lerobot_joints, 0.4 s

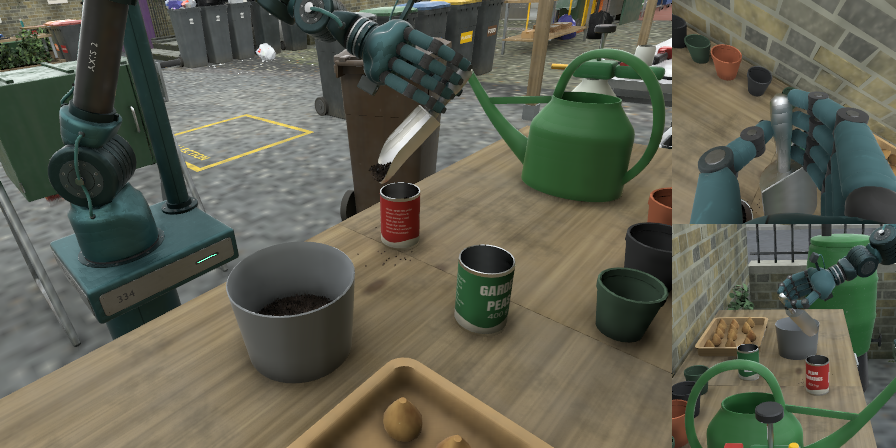R joints -51 18 110 34 -7 89, 571 391 1124, 88 22 -41, 38 -86 35, 14, tips 0 -19 144, 35 12 147, 12 14 146, -12 13 147, -35 11 146. Camera 966 -201 1278, -66 57 -48, 68 73 -7
{"j1.pos": -51.0, "j2.pos": 17.7, "j3.pos": 110.3, "j4.pos": 33.6, "j5.pos": -6.9, "j6.pos": 89.1, "grip.pos": 11, "thumb_x.pos": 0.0, "thumb_y.pos": -19.0, "thumb_z.pos": 144.2, "index_x.pos": 34.5, "index_y.pos": 11.6, "index_z.pos": 146.6, "middle_x.pos": 11.5, "middle_y.pos": 13.8, "middle_z.pos": 146.4, "ring_x.pos": -11.5, "ring_y.pos": 13.2, "ring_z.pos": 146.9, "little_x.pos": -34.5, "little_y.pos": 11.2, "little_z.pos": 146.3}

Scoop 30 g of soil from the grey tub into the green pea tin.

{"j1.pos": -43.8, "j2.pos": 17.0, "j3.pos": 106.9, "j4.pos": 37.6, "j5.pos": 1.8, "j6.pos": 86.9, "grip.pos": 0, "thumb_x.pos": 0.0, "thumb_y.pos": 6.3, "thumb_z.pos": 133.0, "index_x.pos": 34.5, "index_y.pos": 2.4, "index_z.pos": 143.2, "middle_x.pos": 11.5, "middle_y.pos": -2.8, "middle_z.pos": 138.9, "ring_x.pos": -11.5, "ring_y.pos": 2.1, "ring_z.pos": 142.9, "little_x.pos": -34.5, "little_y.pos": 3.2, "little_z.pos": 143.5}
